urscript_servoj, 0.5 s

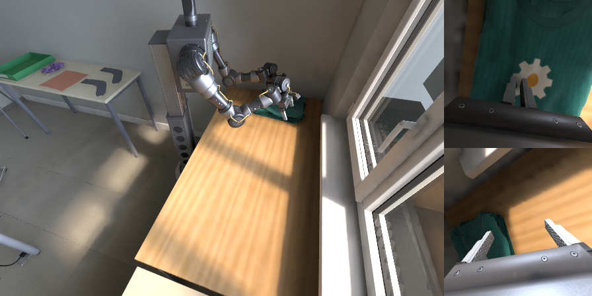R joints 27 -7 -14 96 -26 -102 -110, 595 -95 176, 39 2 -92, -45 -87 -21, 108. L joints 22 -1 -16 90 54 -96 -56, 572 217 88, 29 -8 -95, -32 -95 -2, 11. Torso joints 825. Base. Camera 239 -1094 963, -4 66 -75, 100 3 -3
servoj([0.4629, -0.1274, -0.2435, 1.6706, -0.4577, -1.7817, -1.9183]) # right
rq_move(5) # right
servoj([0.3765, -0.0091, -0.2750, 1.5776, 0.9479, -1.6832, -0.9819]) # left
rq_move(230) # left
set_torso([0.825])
set_base([0.000, 0.000, 0.0000])

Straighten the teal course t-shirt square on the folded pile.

servoj([0.4644, -0.1266, -0.2457, 1.6674, -0.4573, -1.7804, -1.9163]) # right
servoj([0.3398, -0.0931, -0.1474, 1.5192, 0.8977, -1.5672, -1.0583]) # left
set_base([0.000, 0.000, 0.0002])
